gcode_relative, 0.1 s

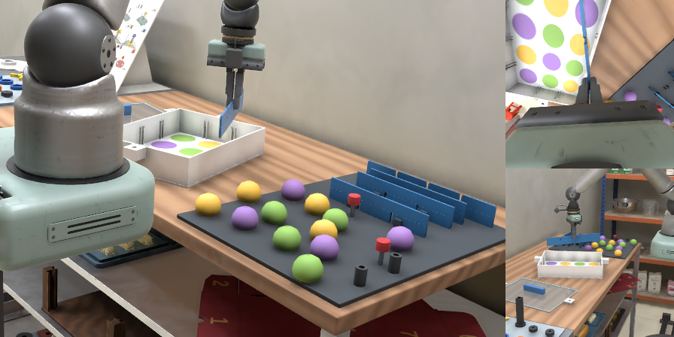R 539 235 145, -2 -2 -100, 65 -76 1, 3. Base. Camera -456 -892 499, 65 69 -31, 74 -66 8

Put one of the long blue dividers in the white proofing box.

G91 G1 X-7.0 Y22.6 Z-0.2 A0.2 B0.1 C-3.2 S0.5
